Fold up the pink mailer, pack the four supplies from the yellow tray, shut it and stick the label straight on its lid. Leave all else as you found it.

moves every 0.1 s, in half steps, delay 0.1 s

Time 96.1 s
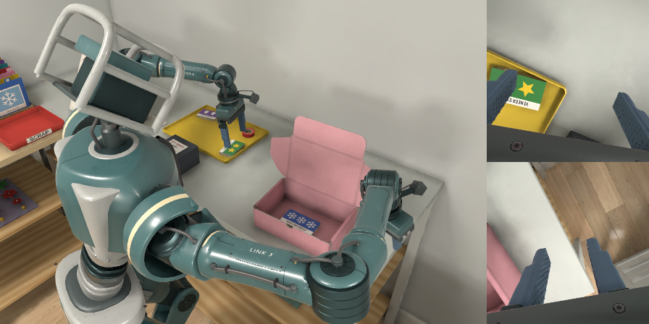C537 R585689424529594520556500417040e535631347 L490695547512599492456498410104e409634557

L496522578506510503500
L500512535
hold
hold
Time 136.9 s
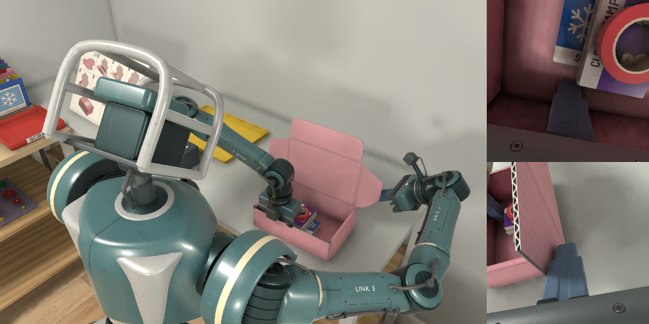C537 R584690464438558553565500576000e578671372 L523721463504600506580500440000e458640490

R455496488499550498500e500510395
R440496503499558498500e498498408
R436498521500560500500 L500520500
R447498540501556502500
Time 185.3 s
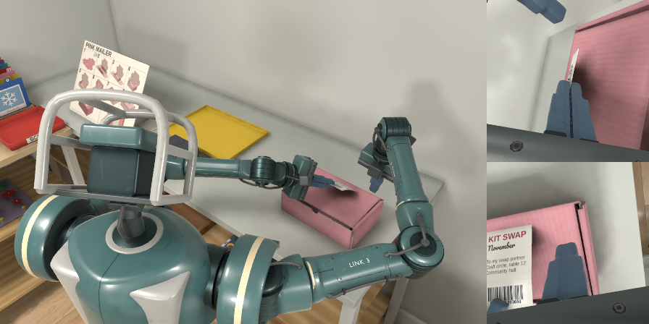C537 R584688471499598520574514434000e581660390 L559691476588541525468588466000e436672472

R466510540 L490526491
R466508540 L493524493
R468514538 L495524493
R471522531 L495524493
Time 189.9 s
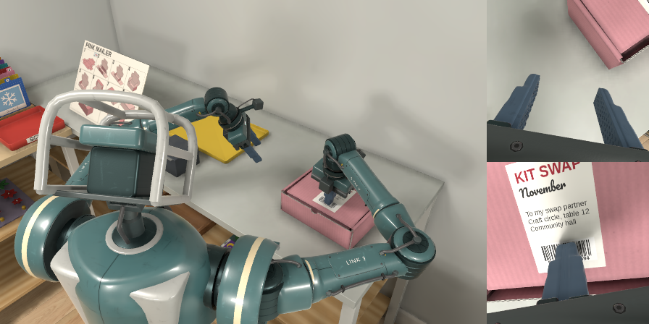C537 R558702473500598521573514434000e581665392 L509681504550585515501516401059e411657482

R500474500
R500488500
hold
hold
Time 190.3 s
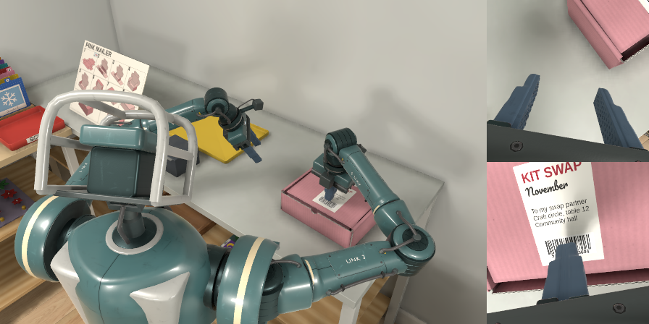C537 R558698473499598520574514434000e581664393 L509681504550585515501517401059e411657482

R515474479500498500540
R535450456502494498540
R553452440507478491540
R564468433510458484540
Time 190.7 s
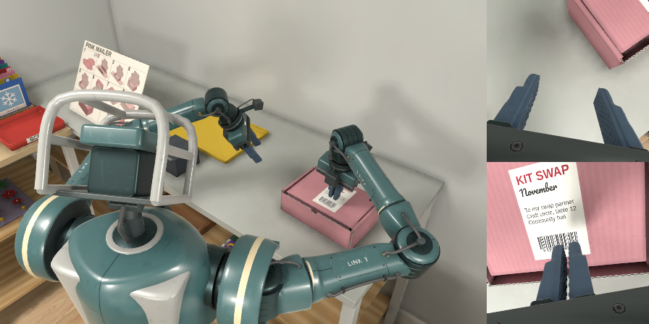C537 R561692468500598520575514435009e582662389 L509681504550585515501517401059e411657482

R571474429511450482540e509488397
R571474429513450482533
R569476430513450484500
R571478429511450482500
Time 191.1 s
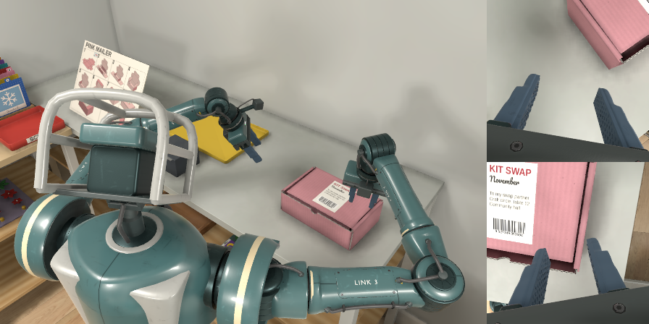C537 R578685451504595532595506470050e584660361 L509681504550585515501517401059e411657482

R572476431511450482500
R564476437512452484500
R540486461506470489500
R514496486
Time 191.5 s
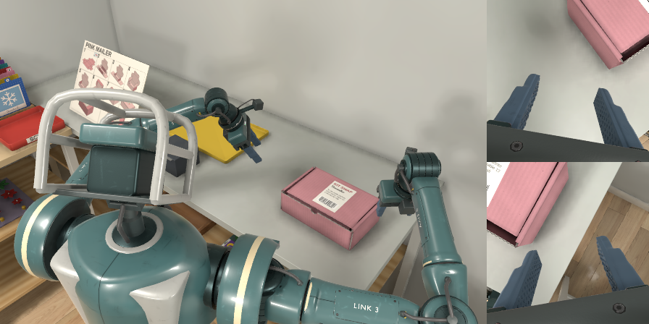C537 R591680438504591541600495502060e581660347 L509681504550585515501517401059e411657482

hold
hold
hold
hold
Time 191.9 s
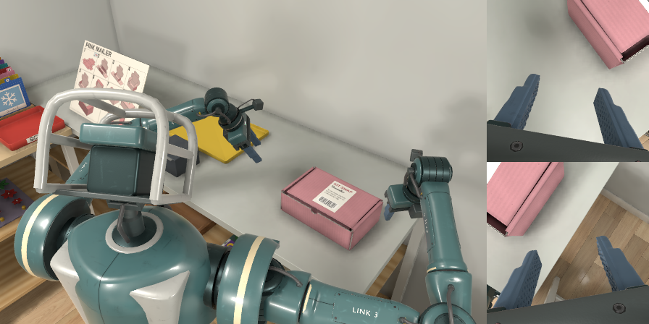C537 R593680436504591542600493506060e580660345 L509681504550585515501517401059e411657482

hold
hold
hold
hold
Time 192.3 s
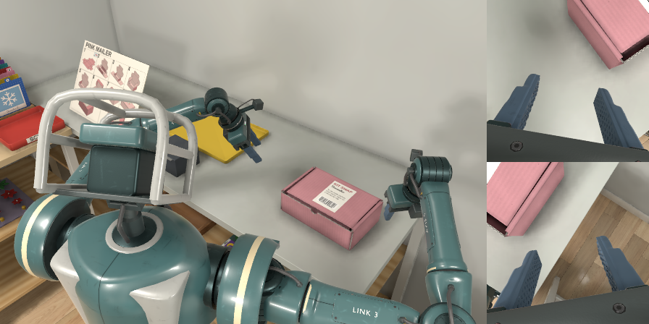C537 R593680436504591541600493506060e580660345 L509681504550585515501517401059e411657482

hold
hold
hold
hold
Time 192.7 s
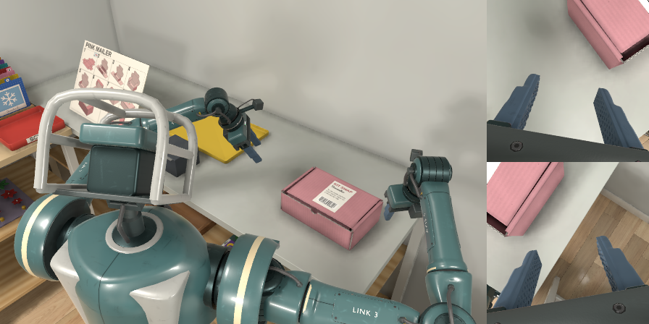C537 R593680436504591541600493506060e580660345 L509681504550585515501517401059e411657482

done
